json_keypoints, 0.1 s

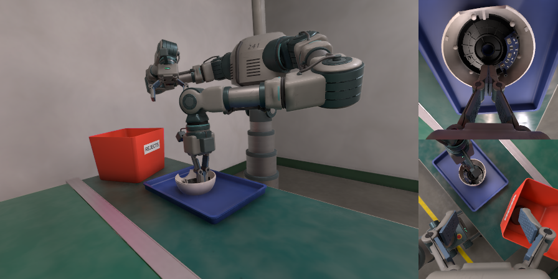R 435 -17 263, 28 49 -82, 87 -50 0, 96. L 464 203 35, 0 3 -100, -100 0 0, 0. Camera 768 680 264, -56 -80 -19, -81 58 -6
{"right": {"points": [401.2, -75.9, 361.4, 385.1, 11.8, 262.4, 485.6, -46.1, 262.7]}, "left": {"points": [464.2, 199.1, 154.7, 454.3, 202.7, 34.8, 474.3, 202.7, 34.8]}}

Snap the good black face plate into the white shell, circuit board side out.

{"right": {"points": [405.2, -76.0, 359.6, 388.7, 11.7, 260.6, 489.2, -46.2, 260.5]}, "left": {"points": [467.6, 196.8, 131.3, 456.7, 197.4, 11.4, 477.1, 197.4, 11.3]}}
